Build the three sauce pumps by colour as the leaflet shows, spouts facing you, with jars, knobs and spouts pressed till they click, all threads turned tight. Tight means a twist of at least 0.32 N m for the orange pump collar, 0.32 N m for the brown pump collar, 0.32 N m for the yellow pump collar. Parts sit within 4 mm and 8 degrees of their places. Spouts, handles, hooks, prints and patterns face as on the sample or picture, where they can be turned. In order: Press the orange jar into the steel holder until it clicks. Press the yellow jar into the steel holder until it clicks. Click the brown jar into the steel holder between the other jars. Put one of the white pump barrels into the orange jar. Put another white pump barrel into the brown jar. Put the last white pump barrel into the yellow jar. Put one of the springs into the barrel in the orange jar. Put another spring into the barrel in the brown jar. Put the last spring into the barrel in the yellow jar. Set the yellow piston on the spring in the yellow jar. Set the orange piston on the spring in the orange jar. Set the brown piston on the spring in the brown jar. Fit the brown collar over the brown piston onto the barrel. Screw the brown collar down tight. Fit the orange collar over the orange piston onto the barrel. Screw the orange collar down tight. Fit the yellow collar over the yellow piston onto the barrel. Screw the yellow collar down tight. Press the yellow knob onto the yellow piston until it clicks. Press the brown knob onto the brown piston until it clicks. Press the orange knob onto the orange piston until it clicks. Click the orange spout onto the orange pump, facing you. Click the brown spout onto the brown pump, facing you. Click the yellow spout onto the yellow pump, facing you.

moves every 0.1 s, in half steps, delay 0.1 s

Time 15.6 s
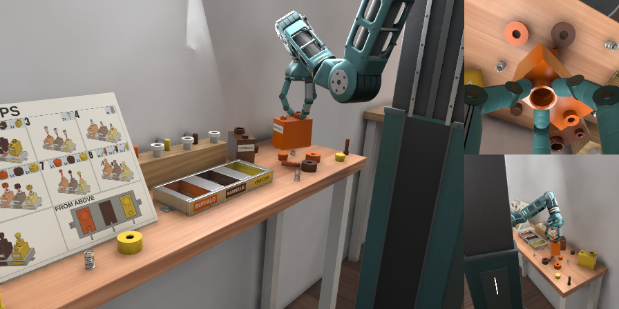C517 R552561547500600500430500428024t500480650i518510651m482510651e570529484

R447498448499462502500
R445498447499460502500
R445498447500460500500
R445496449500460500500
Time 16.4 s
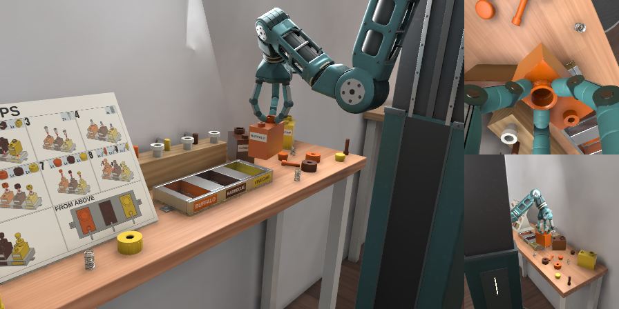C517 R529560526501600501479501402024t500480650i518510651m482510651e571532471

R444496448499460502500
R445496449499462502500
R447496448499460502500
R447496448499460502500
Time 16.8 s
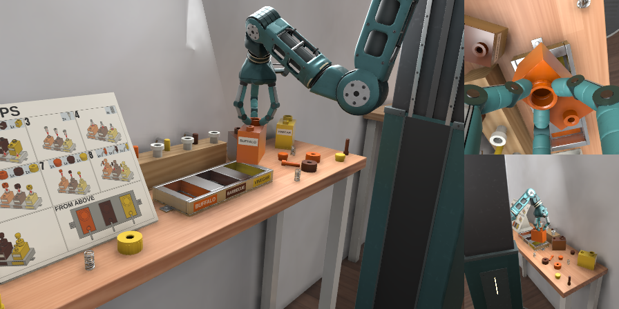C517 R518560515500600500507500400024t500480650i518510651m482510651e571532469

R444496448498460499500
R444496448498462499500
R444496448499462502500
R445496447499460502500
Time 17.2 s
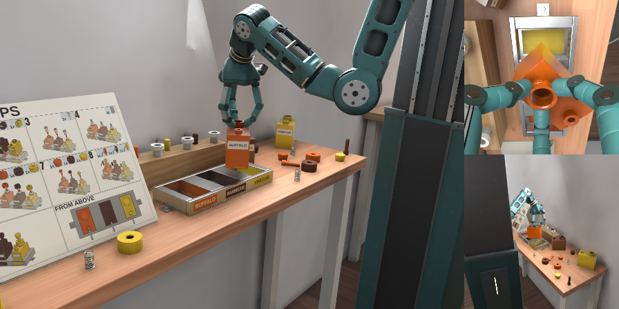C517 R507559504501600500534500406024t500480650i518510651m482510651e568532467

R447496448499460502500
R447496448499460502500
R447496448499462502500
R445496447499460502500
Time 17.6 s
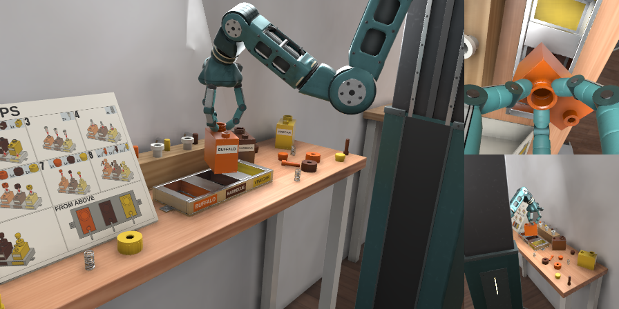C517 R496559493500600500559500420024t500480650i518510651m482510651e564531466

R445498449499460502500
R447500451497460500500
R451500451498462499500
R456504455500462500500
